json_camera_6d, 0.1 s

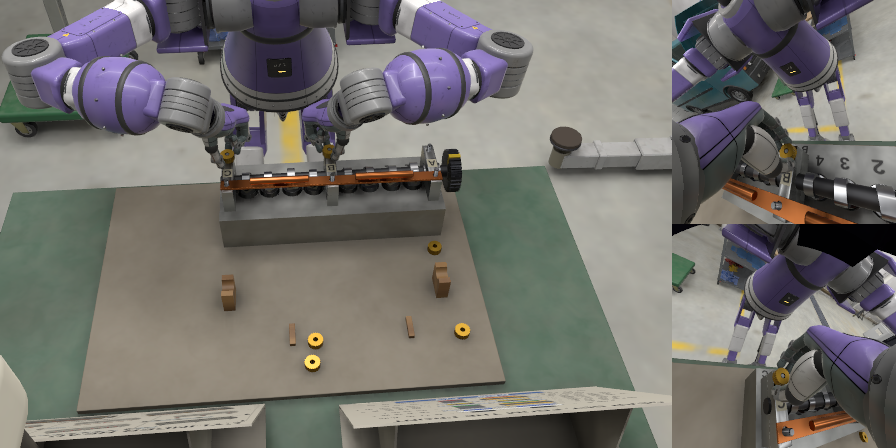R -198 -126 1223, 0 65 76, 40 -69 60, 28, tips 15 26 124, 23 68 125, 6 68 125, -10 40 66. L -12 -136 1233, -2 66 76, 63 60 -50, 18, tips 15 -31 124, 24 -66 126, 6 -64 125, -10 -41 60. Base. Camera 1001, 1 -65 -76
{"right": {"position": [-0.198, -0.126, 1.223], "rotation": [-0.917, -0.302, 0.261, 0.399, -0.693, 0.600], "gripper": 0.028, "thumb": [0.015, 0.026, 0.124], "index": [0.023, 0.068, 0.125], "middle": [0.006, 0.068, 0.125], "ring": [-0.010, 0.040, 0.066]}, "left": {"position": [-0.012, -0.136, 1.233], "rotation": [0.780, -0.464, 0.421, 0.626, 0.597, -0.502], "gripper": 0.018, "thumb": [0.015, -0.031, 0.124], "index": [0.024, -0.066, 0.126], "middle": [0.006, -0.064, 0.125], "ring": [-0.010, -0.041, 0.060]}, "base": [0.000, 0.000, 0.000]}

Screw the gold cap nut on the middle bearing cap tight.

{"right": {"position": [-0.197, -0.127, 1.223], "rotation": [-0.997, 0.054, -0.056, -0.078, -0.754, 0.652], "gripper": 0.019, "thumb": [0.015, 0.030, 0.124], "index": [0.024, 0.064, 0.125], "middle": [0.006, 0.063, 0.125], "ring": [-0.010, 0.040, 0.067]}, "left": {"position": [-0.011, -0.135, 1.233], "rotation": [0.982, -0.134, 0.130, 0.187, 0.747, -0.638], "gripper": 0.016, "thumb": [0.016, -0.031, 0.124], "index": [0.024, -0.066, 0.125], "middle": [0.006, -0.064, 0.124], "ring": [-0.010, -0.041, 0.061]}, "base": [0.000, 0.000, 0.000]}
